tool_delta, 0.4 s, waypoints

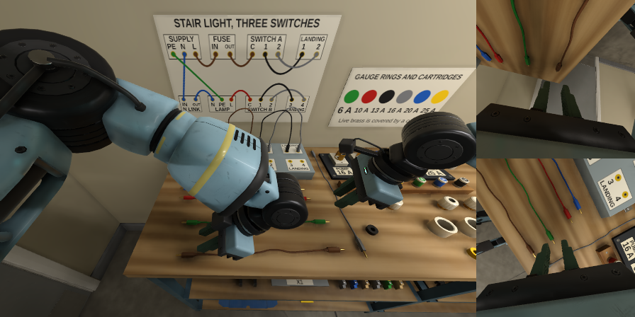R 259 349 240, -22 96 15, 30 -8 95, 23. L -75 380 150, -72 70 -3, 5 1 -100, 23. Base. Head 0 42. Camera 465, 0 67 74, 100 0 0

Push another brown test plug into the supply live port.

R464431489515483466500 L520503521500497502500 B500500500 E500500
